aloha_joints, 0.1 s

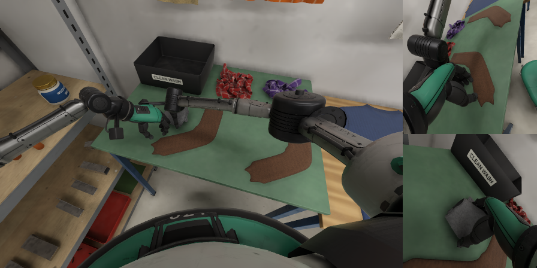R joints 63 10 -89 67 27 -64 78, 562 24 880, 1 -1 -100, 100 -8 1, 90, tips 15 -7 124, 21 98 125, 4 98 125, -12 98 122, -28 98 106. L joints 45 51 -60 109 76 -57 -26, 419 94 959, 0 1 -100, -32 95 0, 30, tips 15 -25 125, 21 -70 125, 4 -70 125, -13 -69 121, -27 -72 109. Torso joints 378. Base. Head -9 54. Camera 80 -11 1424, 56 -9 -82, -15 -99 0
[0.782, 0.885, -1.045, 1.896, 1.327, -0.992, -0.445, 0.31, 0.015, -0.025, 0.125, 0.021, -0.070, 0.125, 0.004, -0.070, 0.125, -0.013, -0.069, 0.121, -0.027, -0.072, 0.109, 1.097, 0.171, -1.548, 1.173, 0.477, -1.118, 1.359, 0.94, 0.015, -0.007, 0.124, 0.021, 0.098, 0.125, 0.004, 0.098, 0.125, -0.012, 0.098, 0.122, -0.028, 0.098, 0.106, 0.378, 0.000, 0.000, 0.000, -0.150, 0.950]

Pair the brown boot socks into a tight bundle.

[0.782, 0.885, -1.045, 1.896, 1.327, -0.992, -0.445, 0.31, 0.015, -0.024, 0.125, 0.021, -0.070, 0.126, 0.004, -0.069, 0.125, -0.013, -0.069, 0.121, -0.027, -0.072, 0.109, 1.099, 0.172, -1.546, 1.176, 0.479, -1.121, 1.357, 0.95, 0.015, -0.006, 0.124, 0.021, 0.099, 0.125, 0.004, 0.099, 0.125, -0.012, 0.100, 0.122, -0.028, 0.100, 0.105, 0.378, 0.000, 0.000, 0.000, -0.150, 0.950]
